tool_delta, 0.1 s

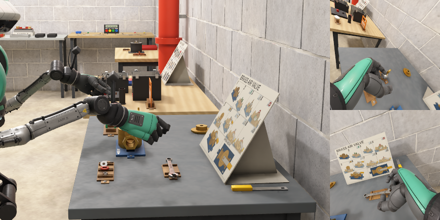R -35 388 1538, 21 60 77, 96 0 -27, 22, tips 16 20 106, 17 71 107, 6 43 73, -10 40 65, -21 39 59. L -211 371 2101, 85 46 -27, -23 -15 -96, 22, tips 15 -20 125, 15 -71 125, 6 -43 74, -10 -40 66, -22 -39 59. Base. Camera 534, 0 20 98, 100 0 0

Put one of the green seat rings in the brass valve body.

R500500500500500500497t500503499i500497499m500500499r500500499l500500499 L467497508517495497491t500492499i500507499m500500498r500500498l501500498 B500500500
